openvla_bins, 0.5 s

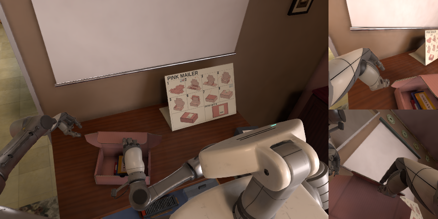R -157 131 971, -31 -39 87, 5 -92 -40, 2, tips 16 35 134, 18 57 136, 7 48 68, -11 47 60. L -368 89 1045, 59 51 63, 17 68 -71, 18, tips 15 -26 134, 16 -75 135, 7 -47 80, -11 -43 71. Base. Camera 1745, 6 -73 -68

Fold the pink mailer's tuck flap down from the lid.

184 133 124 64 105 137 62 126 119 128 127 144 127 128 127 134 128 125 136 128 128 128 128 128 128 44 128 128 128 128 128 128 128 128 128 128 128 128 128 128 128
